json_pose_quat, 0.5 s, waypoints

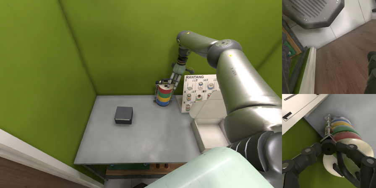R 619 -539 1055, -1 0 -100, -53 85 1, 20, tips 0 -20 144, 23 90 139, 0 18 146, -23 89 140. L 163 196 816, -22 0 -98, -56 82 12, 126, tips 0 76 145, 23 -74 147, 0 -74 147, -23 -74 147. Base. Head -24 46. Camera 127 -34 1596, 63 -28 -72, -41 -91 0
{"right": {"position": [0.619, -0.539, 1.055], "rotation": [0.002, 0.276, -0.961, -0.002], "gripper": 0.020, "thumb": [0.000, -0.020, 0.144], "index": [0.023, 0.090, 0.139], "middle": [0.000, 0.018, 0.146], "ring": [-0.023, 0.089, 0.140]}, "left": {"position": [0.163, 0.196, 0.816], "rotation": [0.105, 0.299, -0.948, -0.031], "gripper": 0.126, "thumb": [0.000, 0.076, 0.145], "index": [0.023, -0.074, 0.147], "middle": [0.000, -0.074, 0.147], "ring": [-0.023, -0.074, 0.147]}, "base": [0.000, 0.000, 0.000], "head": [-0.422, 0.800]}

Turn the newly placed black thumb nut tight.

{"right": {"position": [0.620, -0.540, 1.054], "rotation": [0.001, 0.199, -0.980, -0.002], "gripper": 0.024, "thumb": [0.000, -0.023, 0.145], "index": [0.023, 0.092, 0.138], "middle": [0.000, 0.020, 0.145], "ring": [-0.023, 0.090, 0.140]}, "left": {"position": [0.163, 0.196, 0.815]}, "head": [-0.420, 0.800]}
